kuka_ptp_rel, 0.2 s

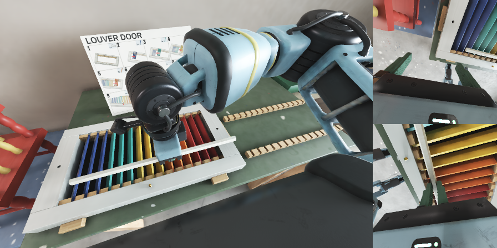R joints 133 18 -93 119 -79 86 11, 366 -21 936, 1 -2 -100, 100 0 1, 12. L joints 147 79 -88 131 113 -107 55, 341 351 1029, 0 0 -100, 0 -100 0, 110. Torso joints 362. Base. Camera 203 -21 1258, 61 -18 -77, -28 -96 0

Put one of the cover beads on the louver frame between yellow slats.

R: PTP_REL {A1 0.33, A2 -6.14, A3 -0.78, A4 -1.87, A5 -0.29, A6 -1.80, A7 4.06}
R: GRIP(0.0)
L: PTP_REL {A1 0.24, A2 -0.25, A3 0.19, A4 -0.12, A5 0.27, A6 -0.20, A7 0.21}
SET_torso({t1 -1.7})
